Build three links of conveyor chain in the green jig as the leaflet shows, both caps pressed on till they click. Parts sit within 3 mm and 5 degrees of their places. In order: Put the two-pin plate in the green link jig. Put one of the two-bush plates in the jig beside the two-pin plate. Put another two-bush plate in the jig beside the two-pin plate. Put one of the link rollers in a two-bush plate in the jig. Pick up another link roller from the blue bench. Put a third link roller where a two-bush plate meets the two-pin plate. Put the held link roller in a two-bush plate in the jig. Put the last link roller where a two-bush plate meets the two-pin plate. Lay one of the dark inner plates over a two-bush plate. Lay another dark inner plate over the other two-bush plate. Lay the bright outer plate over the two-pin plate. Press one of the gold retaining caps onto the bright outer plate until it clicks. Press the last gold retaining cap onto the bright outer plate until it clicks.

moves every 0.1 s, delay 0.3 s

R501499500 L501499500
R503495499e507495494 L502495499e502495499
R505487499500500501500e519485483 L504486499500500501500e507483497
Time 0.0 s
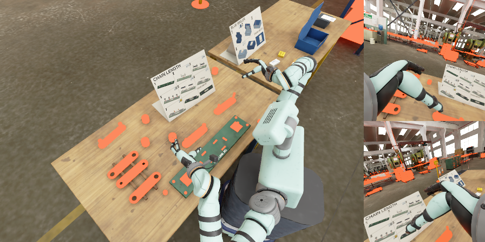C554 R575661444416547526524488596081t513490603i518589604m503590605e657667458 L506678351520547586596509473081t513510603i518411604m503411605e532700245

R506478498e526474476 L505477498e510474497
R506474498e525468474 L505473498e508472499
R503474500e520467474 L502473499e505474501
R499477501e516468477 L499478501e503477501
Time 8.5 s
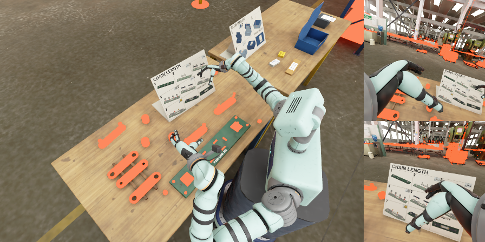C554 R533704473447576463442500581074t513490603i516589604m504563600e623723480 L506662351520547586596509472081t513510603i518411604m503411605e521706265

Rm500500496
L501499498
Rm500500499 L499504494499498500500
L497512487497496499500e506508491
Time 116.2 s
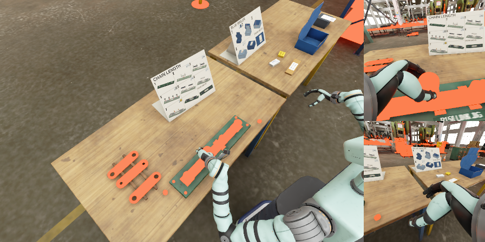C554 R677716444436576503505500600067t512499604i518579605m503579605e755731392 L533738374530578555588500453038t512488605i518437605m503438605e552752283

L501504499
L500504499
L500505498m502515496
L501507498
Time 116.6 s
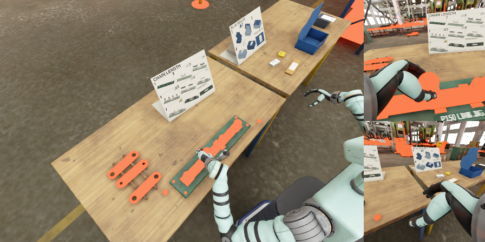C554 R677716444436576503505500600067t512499604i518579605m503579605e755731392 L533741374530578555588500453038t512488605i518437605m503438605e553753282

L501508499
L501509499
L501510498
L500510498
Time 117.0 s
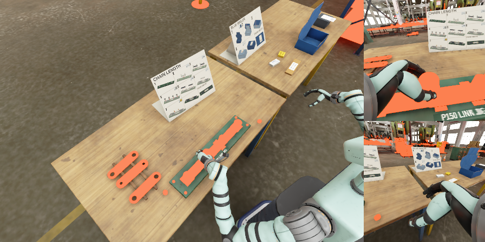C554 R677716444436576503505500600067t512499604i518579605m503579605e755731392 L533744374530578555588500453039t512488605i518437605m504437606e555755281

L501510499
L501509499
L500506498
L500502498
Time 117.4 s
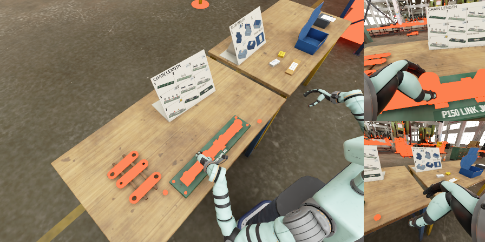C554 R677716444436576503505500600067t512499604i518579605m503579605e755731392 L532750374530578555588500452038t512488605i519437605m504437606e558757279

L501499499
hold
Lt506462487i498525492
L500499499t504471492i498519495m500512497
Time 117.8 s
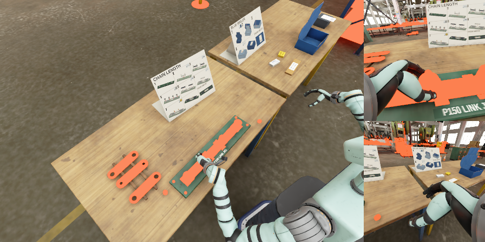C554 R678716444436576503505500600067t512499604i518579605m503579605e755731392 L533753374530578555588500453038t512488605i519437605m504437606e560759278

Lt501490499i500507499m500504499
Lt499500500i501500500m500499500
Lt499501500i501499500m500498500
Lt499501500i500498500m500498500
Lt499501500i500498500m500497500
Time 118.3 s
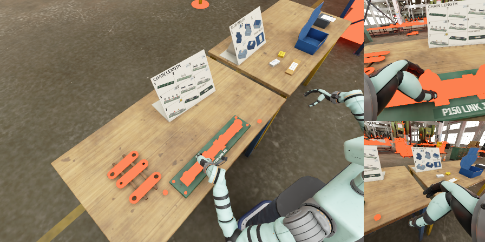C554 R678716444436576503505500600067t512499604i518579605m503579605e755731392 L532753374530578555588500453040t513489605i518436605m504437606e560759278

Lt499505499i500495500m500495500
Lt500507499i500490500m500491499
Lt500510499i500486500m500487499
Lt501507500i500491500m499490499
